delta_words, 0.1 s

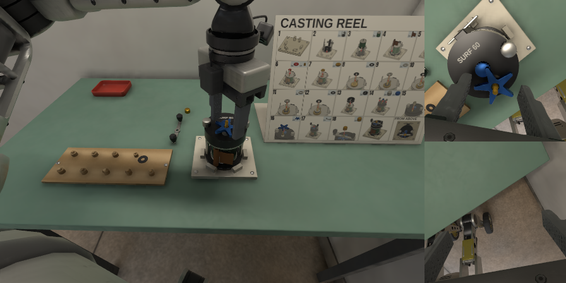R 465 128 121, 0 100 0, 93 0 -37, 110. L 27 215 265, 0 100 0, 56 0 -83, 58. Base. Head 22 45. Camera 1203, 0 71 70, 100 0 0

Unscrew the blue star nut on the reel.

R right 0 L down 2 B500500500
